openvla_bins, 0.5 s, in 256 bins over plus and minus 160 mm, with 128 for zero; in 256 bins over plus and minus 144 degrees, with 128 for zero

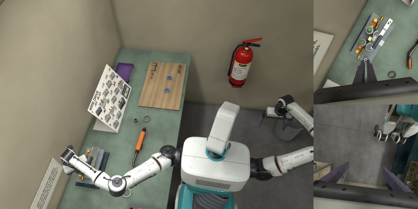R 697 132 1537, 7 57 82, -98 -11 16, 128. L -433 412 1506, 8 57 82, 86 -45 23, 9. Base. Camera 1600, -7 -57 -82

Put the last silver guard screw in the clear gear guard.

128 128 128 128 128 128 255 128 130 133 128 128 128 0 128 128 128
